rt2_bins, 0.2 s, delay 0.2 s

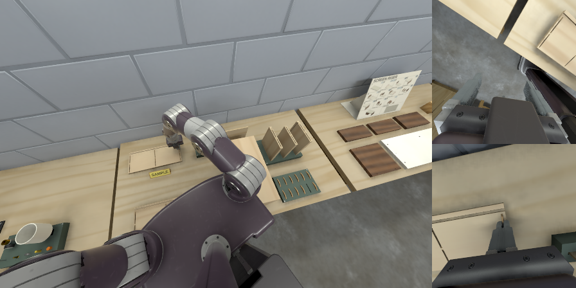R 532 -90 811, 9 -3 -100, -34 -94 0, 3. L 104 464 1025, 0 0 -100, 1 -100 0, 94. Base. Head -34 60. Camera -4 -35 1678, 41 -28 -87, -57 -82 0

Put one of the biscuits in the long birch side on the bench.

0 128 128 126 128 128 128 255 128 128 128 128 128 128 0 128 128 128 128 128
